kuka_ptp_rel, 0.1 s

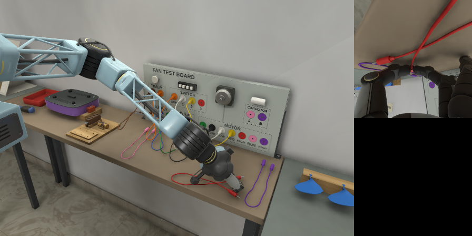R joints -3 100 -66 111 -27 -65 11, 553 -553 16, 50 -44 -74, 75 65 12, 5, tips 0 -18 157, 30 116 164, 0 10 160, -30 109 169. Torso joints 645. Camera -172 -590 601, 84 29 -45, 34 -94 2

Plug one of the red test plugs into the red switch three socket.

PTP_REL {A1 -0.31, A2 -0.18, A3 -0.75, A4 0.63, A5 -0.58, A6 -0.58, A7 0.57}
GRIP(0.0)
SET_thumb({thumb_x 0.0, thumb_y -1.5, thumb_z 2.0})
SET_index({index_x 0.0, index_y -3.8, index_z 1.8})
SET_middle({middle_x 0.0, middle_y 4.0, middle_z 4.1})
SET_ring({ring_x 0.0, ring_y -2.5, ring_z 1.7})
